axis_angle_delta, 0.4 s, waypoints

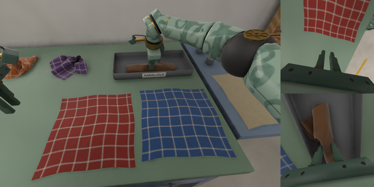R 706 -105 901, 25 -2 -97, 97 0 25, 30. L 424 317 1000, 0 0 -100, -100 0 0, 16. Base. Head -5 48. Camera 183 -7 1283, 67 -6 -74, -9 -100 0

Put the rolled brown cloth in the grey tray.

right position: -0.2 0.0 0.3
left position: -0.1 0.0 0.1; rotation: 0.05 -0.78 -0.63 0.2
base: 0.0 0.0 0.0
